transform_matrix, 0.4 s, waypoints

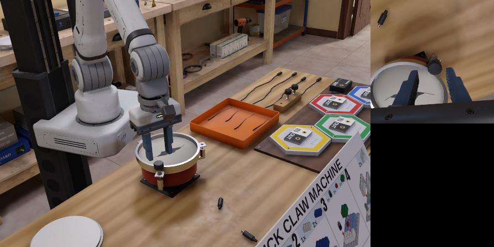R 435 -297 155, 0 0 -100, -61 -79 0, 41. Base. Camera 823 -1017 673, -35 80 -48, 93 37 -5
matrix: 0.790 -0.613 0.001 0.435 -0.613 -0.790 0.002 -0.297 0.000 -0.002 -1.000 0.155; gripper: 0.041
base: 0.000 0.000 0.000

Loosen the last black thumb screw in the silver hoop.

matrix: 0.784 -0.621 0.001 0.434 -0.621 -0.784 -0.002 -0.301 0.003 0.001 -1.000 0.123
